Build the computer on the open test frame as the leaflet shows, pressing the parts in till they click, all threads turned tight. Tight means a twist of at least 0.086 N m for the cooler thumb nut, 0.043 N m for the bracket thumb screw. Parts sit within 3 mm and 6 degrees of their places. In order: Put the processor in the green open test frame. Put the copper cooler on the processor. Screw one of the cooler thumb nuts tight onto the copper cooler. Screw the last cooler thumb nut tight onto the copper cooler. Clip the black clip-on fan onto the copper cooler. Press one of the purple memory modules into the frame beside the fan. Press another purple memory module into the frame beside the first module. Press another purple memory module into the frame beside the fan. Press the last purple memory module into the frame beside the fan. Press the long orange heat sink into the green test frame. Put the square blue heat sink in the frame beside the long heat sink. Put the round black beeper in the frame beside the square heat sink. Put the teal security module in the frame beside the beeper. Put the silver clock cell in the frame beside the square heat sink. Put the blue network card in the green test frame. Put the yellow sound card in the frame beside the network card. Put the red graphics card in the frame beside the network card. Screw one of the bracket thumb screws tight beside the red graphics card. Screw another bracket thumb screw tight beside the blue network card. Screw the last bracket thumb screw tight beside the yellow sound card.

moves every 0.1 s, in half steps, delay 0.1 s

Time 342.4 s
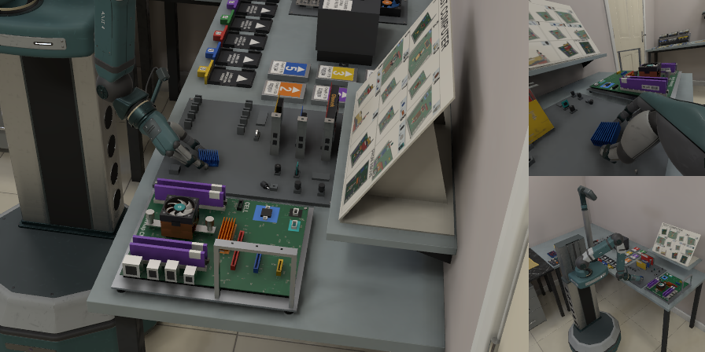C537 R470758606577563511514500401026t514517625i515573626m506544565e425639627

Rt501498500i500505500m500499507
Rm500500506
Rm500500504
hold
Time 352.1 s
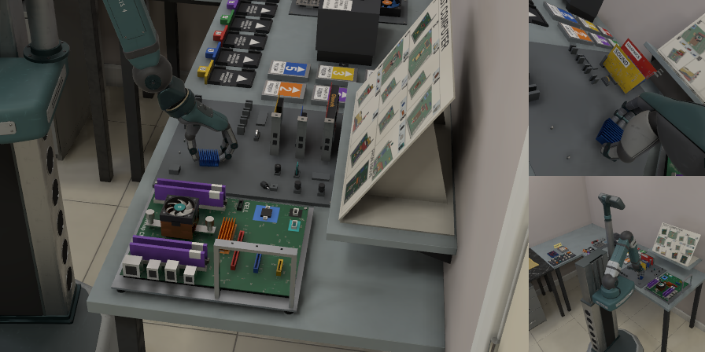C537 R473756607496600500599504514035t515522624i524572625m506572625e415621595

Ri499487497m499487496
hold
hold
R502484500
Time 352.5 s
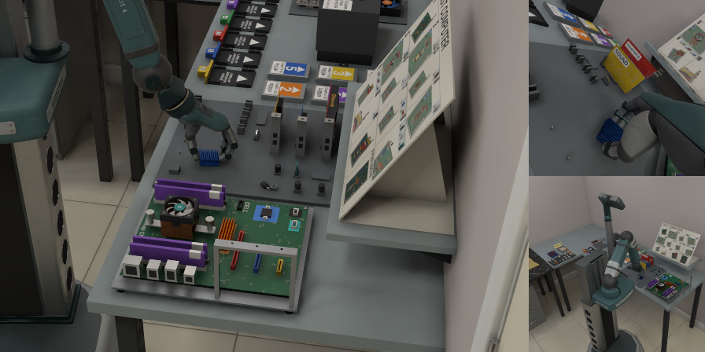C537 R473756607496600500599504514034t515523624i524572625m506572625e415621595

R506468497
R524448485500504498500
R544438468500508498500
R551450439499514496500
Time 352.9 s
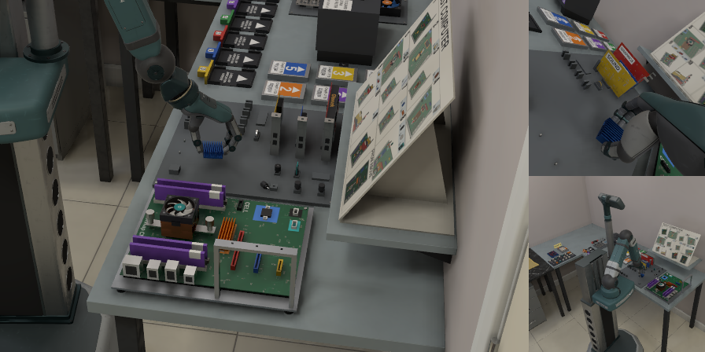C537 R478747604497600500599503511034t515523624i524572625m506572625e410616593

R545472413499518492500
R539488398499520490500
R537496396498520488500
R535498395498520488500
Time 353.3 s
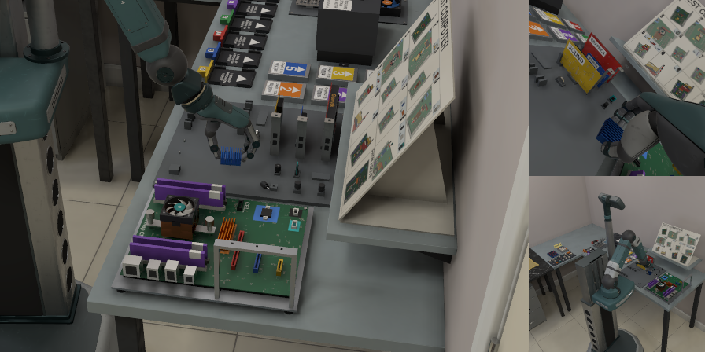C537 R487743586503600499600497498034t515523624i524572625m506572625e411616584

R535498395496518488500
R530498405497516490500
R526496420497514492500
R518498439497510494500
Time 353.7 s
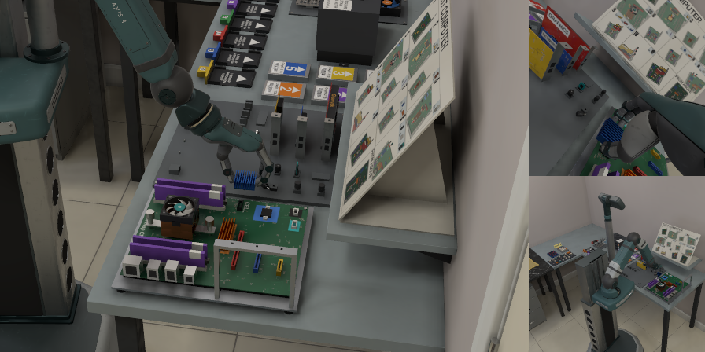C537 R494743569509600497599490487034t515523624i524572625m506572625e413618578

R513498458497506496500
R505500479
R501500492
hold
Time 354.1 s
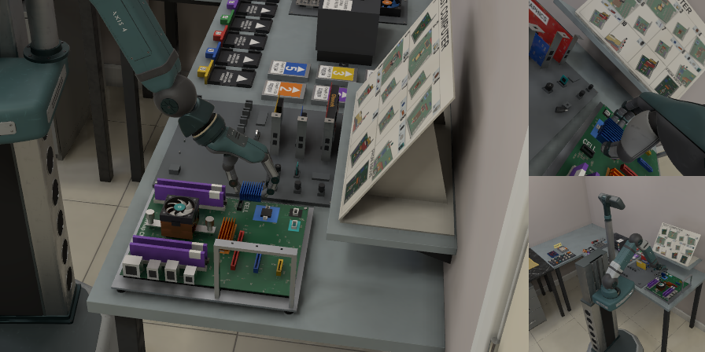C537 R496743562511599496598488483034t515523624i524572625m506572625e414620574

hold
R518510498500500502500
R533522494501500506500
R537534493501500506500
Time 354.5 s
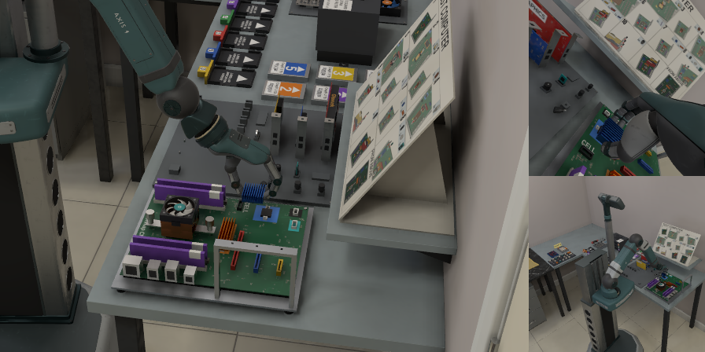C537 R499745561509599496598490483034t515523624i524572625m506572625e416623574

R528536494501500506500
R514528498
R506518499
hold
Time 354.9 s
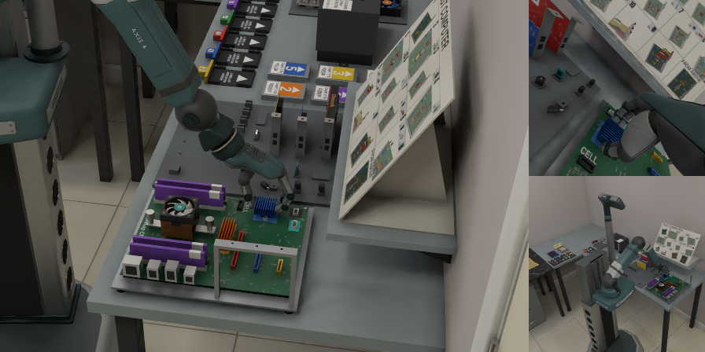C537 R503751560506600497598493484034t515523624i524572625m506572625e420628573

hold
R498500500
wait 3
R498506500t503533489i498483496m500483494
R498512500t503534488i498482495
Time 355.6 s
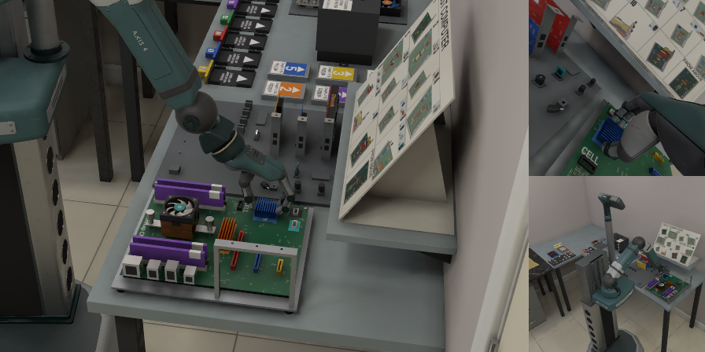C537 R503751560507600496598493484034t515523624i524572625m506572625e421629573

R498516500t503535487
R498522500m499483494
R498528500498498502500
R498532500
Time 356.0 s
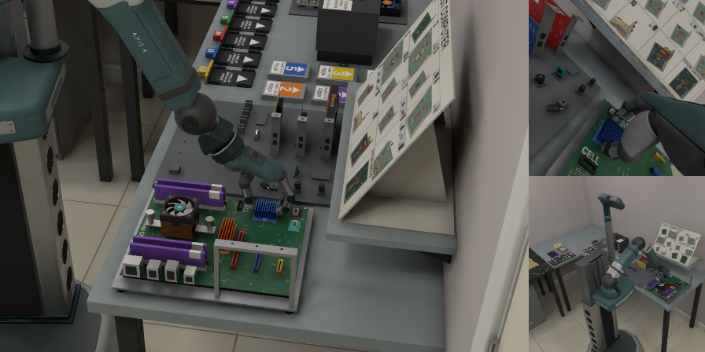C537 R503752560508600496598492484034t515523624i524571625m507572624e421630573

R498532500500500502500
hold
hold
R498518500t503527492i498487497m499487496
